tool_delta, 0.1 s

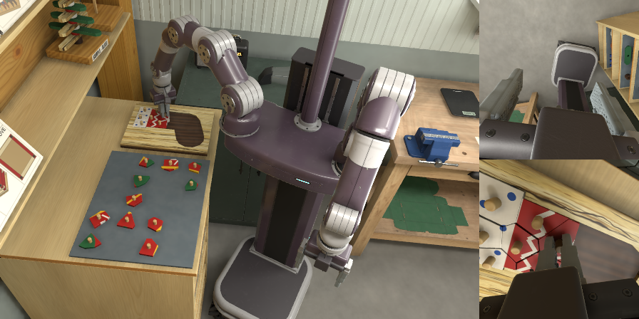R -234 1090 1300, 0 100 0, 86 0 51, 10. L 264 892 491, 0 100 0, -89 0 45, 94. Base. Camera 1127, 5 72 69, 100 -7 0

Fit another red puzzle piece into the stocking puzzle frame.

R500500501500500500515 L500500500 B500500500
